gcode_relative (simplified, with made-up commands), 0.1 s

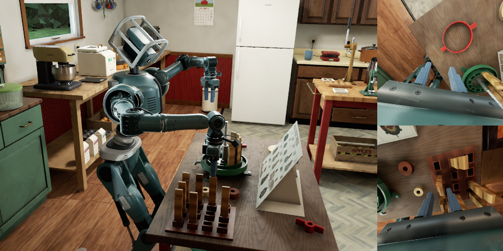R 482 -396 182, 2 0 -100, 2 -100 0, 32. L 360 289 282, 1 0 -100, 74 -68 1, 44. Base. Camera 616 -1592 799, -18 92 -34, 98 20 2

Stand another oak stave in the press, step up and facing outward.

T1 G91 G1 X-0.6 Y-0.9 Z-7.4 A0.0 B0.0 C0.2 S32.0
